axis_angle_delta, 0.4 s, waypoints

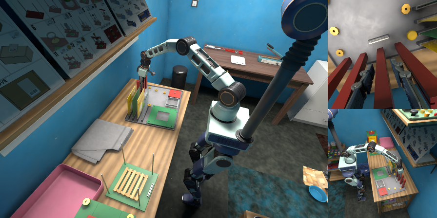R 658 -281 117, 18 1 -98, -5 100 0, 43. Base. Camera 209 768 928, 16 -71 -68, -96 -28 7

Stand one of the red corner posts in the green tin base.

position: 0.0 0.0 0.0; gripper: 0.9
base: 0.0 0.0 0.0
